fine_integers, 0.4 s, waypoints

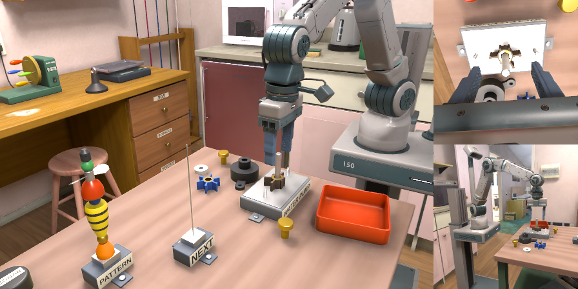R 566 -141 1075, 1 -1 -100, 100 -4 1, 69. Base. Camera 1187 113 1395, -76 -50 -41, -54 84 -3
56553,-14127,107451,22551,21609,8,6892,0,0,0

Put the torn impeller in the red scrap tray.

56587,-14092,101101,22691,21577,-13,6892,-21,0,-1
